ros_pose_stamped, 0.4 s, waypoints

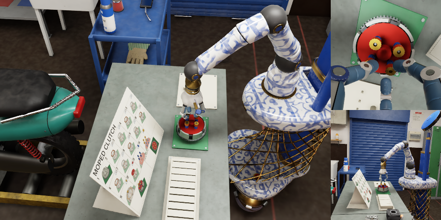R 502 100 129, 0 0 -100, 90 -44 0, 26, tips 0 -21 146, 18 11 146, -18 10 146. Base. Camera 735 972 1212, -9 -64 -76, -99 15 -1
pose: {position: {x: 0.5020, y: 0.0996, z: 0.1285}, orientation: {x: 0.850, y: 0.528, z: -0.002, w: 0.001}}
gripper: {position: 0.0258}
thumb: {thumb_x: 0.0000, thumb_y: -0.0212, thumb_z: 0.1464}
index: {index_x: 0.0179, index_y: 0.0105, index_z: 0.1465}
middle: {middle_x: -0.0179, middle_y: 0.0105, middle_z: 0.1462}
base: {forward: 0.0000, left: 0.0000, turn_left: 0.000}

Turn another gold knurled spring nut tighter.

pose: {position: {x: 0.5089, y: 0.0885, z: 0.1274}, orientation: {x: 0.551, y: 0.834, z: -0.005, w: 0.000}}
gripper: {position: 0.0264}
thumb: {thumb_x: 0.0000, thumb_y: -0.0209, thumb_z: 0.1464}
index: {index_x: 0.0181, index_y: 0.0108, index_z: 0.1466}
middle: {middle_x: -0.0182, middle_y: 0.0105, middle_z: 0.1462}
base: {forward: 0.0001, left: 0.0000, turn_left: 0.000}
